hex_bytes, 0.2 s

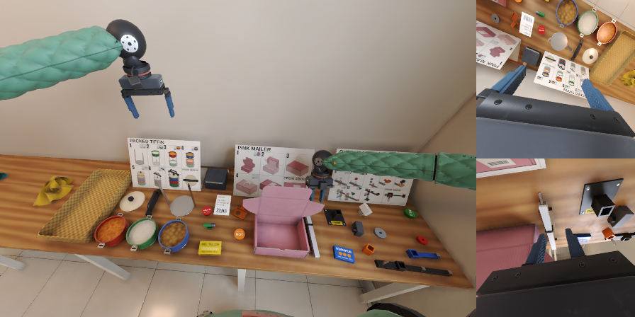R 385 737 475, 1 90 -43, 100 1 3, 38. L -287 299 533, 0 100 0, -100 0 -7, 110. Base. Camera 864, 0 69 72, 100 0 0

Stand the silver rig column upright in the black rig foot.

8197488F784E74F8E0A728098017FB800800800000800800800
